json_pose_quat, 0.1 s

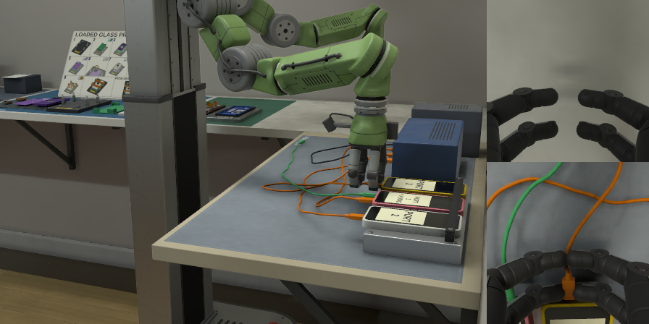R 504 -337 883, -1 0 -100, 0 100 0, 0, tips 19 -7 131, 18 6 131, -18 12 130, -18 -11 130. L 361 440 921, 0 0 -100, -1 100 0, 18, tips 18 16 130, 18 -17 130, -18 -17 130, -18 17 130. Base. Camera 716 -1481 1251, -37 89 -26, 93 38 -2
{"right": {"position": [0.504, -0.337, 0.883], "rotation": [0.004, 0.002, -1.000, 0.000], "gripper": 0.000, "thumb": [0.019, -0.007, 0.131], "index": [0.018, 0.006, 0.131], "middle": [-0.018, 0.012, 0.130], "ring": [-0.018, -0.011, 0.130]}, "left": {"position": [0.361, 0.440, 0.921], "rotation": [0.001, -0.003, 1.000, -0.001], "gripper": 0.018, "thumb": [0.018, 0.016, 0.130], "index": [0.018, -0.017, 0.130], "middle": [-0.018, -0.017, 0.130], "ring": [-0.018, 0.017, 0.130]}, "base": [0.000, 0.000, 0.000]}

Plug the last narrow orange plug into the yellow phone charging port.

{"right": {"position": [0.515, -0.338, 0.886], "rotation": [0.002, 0.004, -1.000, 0.001], "thumb": [0.018, 0.008, 0.119], "index": [0.018, -0.017, 0.113], "middle": [-0.018, -0.010, 0.116], "ring": [-0.018, 0.010, 0.115]}, "left": {"position": [0.363, 0.440, 0.920], "rotation": [0.000, -0.003, 1.000, -0.001], "gripper": 0.017}}
